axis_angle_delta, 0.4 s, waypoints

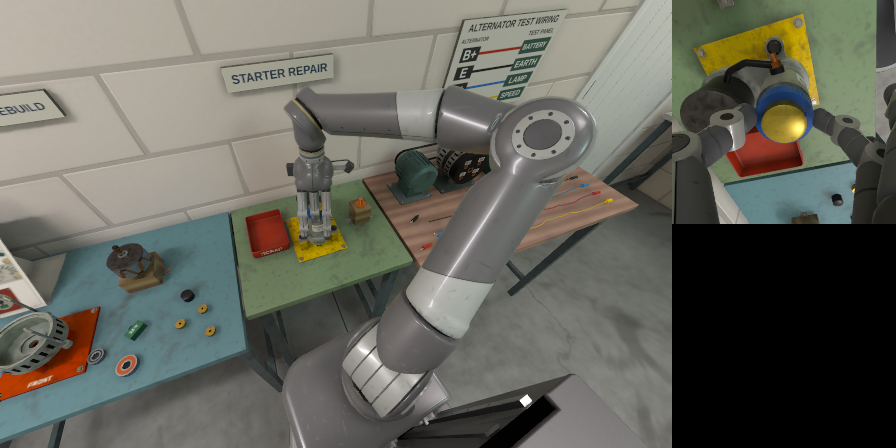R 499 -62 181, 0 0 -100, -91 42 0, 51, tips 0 -38 175, 30 99 175, 0 36 178, -30 94 176. Camera 9 122 721, 58 -29 -76, -45 -89 0

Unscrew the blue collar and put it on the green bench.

position: 0.0 0.0 0.2; rotation: 0.00 0.00 -1.00 1.2; gripper: 4.7; thumb: 0.0 0.0 0.0; index: 0.0 0.0 0.0; middle: 0.0 0.0 0.0; ring: 0.0 0.0 0.0
